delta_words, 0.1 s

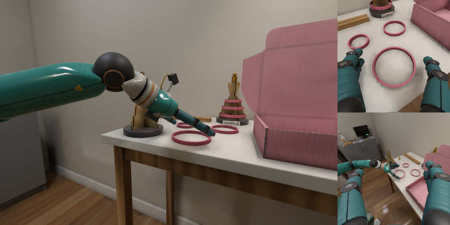R 220 -238 124, -55 29 78, 83 6 56, 126, tips 0 -75 146, 12 74 147, -12 74 147. L 58 88 387, 68 54 49, 54 8 -84, 126, tips 0 74 145, 12 -72 147, -12 -73 146. Base. Head 8 8. Camera 133, 0 14 99, 100 0 0

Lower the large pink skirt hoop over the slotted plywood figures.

R right 0 L down 1 tipaway 0t500500500i500500499m500500500 B500500500 E500500
